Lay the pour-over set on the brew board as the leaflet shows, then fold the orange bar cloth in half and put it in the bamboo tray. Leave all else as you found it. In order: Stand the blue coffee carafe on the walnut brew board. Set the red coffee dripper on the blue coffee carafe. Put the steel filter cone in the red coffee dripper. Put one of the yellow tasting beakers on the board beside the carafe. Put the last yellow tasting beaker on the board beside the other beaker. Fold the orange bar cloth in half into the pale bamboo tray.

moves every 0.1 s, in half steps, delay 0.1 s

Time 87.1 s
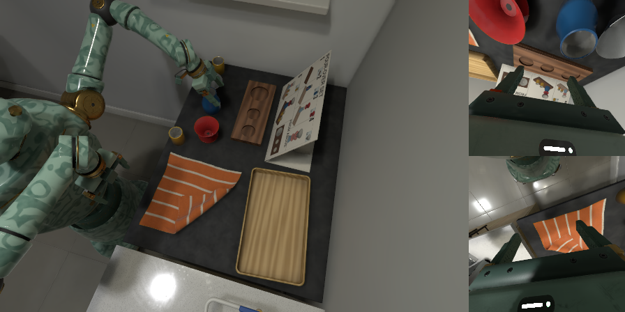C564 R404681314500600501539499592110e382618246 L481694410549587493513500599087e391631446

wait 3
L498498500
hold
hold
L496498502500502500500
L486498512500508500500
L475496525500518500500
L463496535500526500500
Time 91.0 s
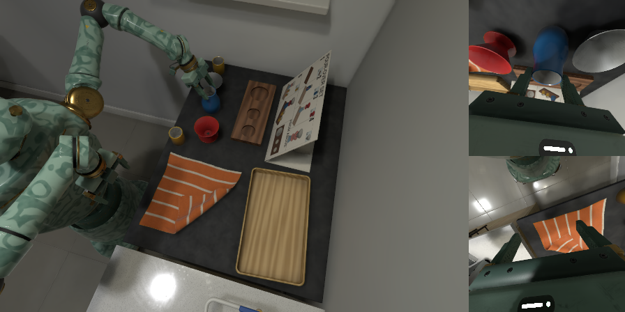C564 R404681314500600501539499592110e382618246 L470701420546587480539501592056e378637452

L506406504500476500500
L534422511500468500505
L563450518500462498500
L585484523500462498500
L591508527500468498500
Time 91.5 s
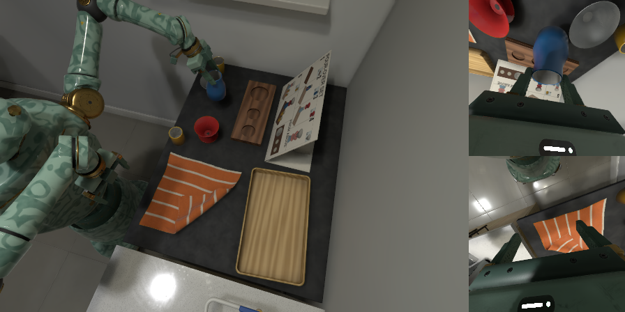C564 R404681314500600501539499592110e382618246 L480683423549587494512500599056e382629447

L593520529500470498500
L593522529500470498500
L593522529500470498500
L593522529502470498500e588504447
L591522529502470498500e590502435
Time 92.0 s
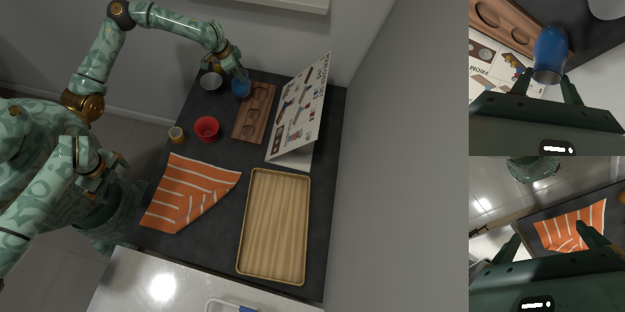C564 R404681314500600501539499592110e382618246 L505688431548587508483500599056e406632440

L585522527500472498500
L565524520500476498500
L542522515502482498500
L520512509502490498500
L506502502
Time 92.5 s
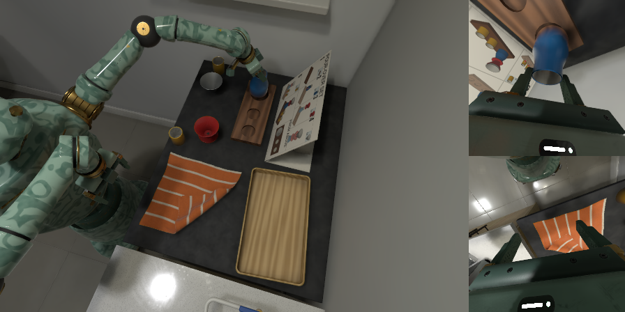C564 R404681314500600501539499592110e382618246 L523695437546587518462500593056e426635425

hold
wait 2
L500498500
L502500496
L504502494
L502506496
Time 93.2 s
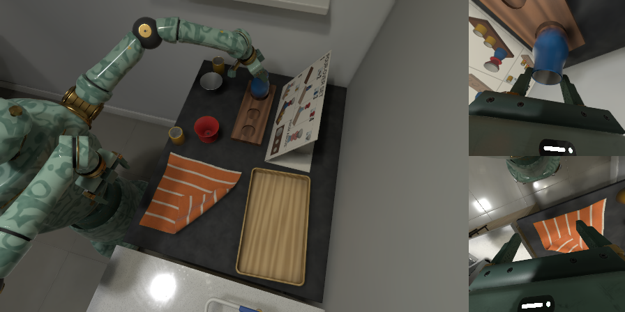C564 R404681314500600501539499592110e382618246 L524696436546587519462500592056e427636424

L500508498
L498508500
L498508500
L498508500
L498508500
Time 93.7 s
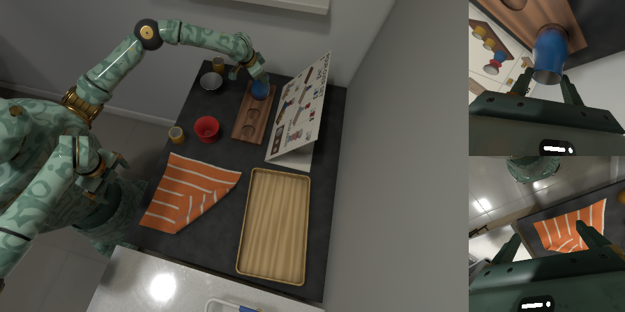C564 R404681314500600501539499592110e382618246 L525698436546587519462500592056e428637424

L498508500
L498508500
L498508500
hold
L500498500500500500500
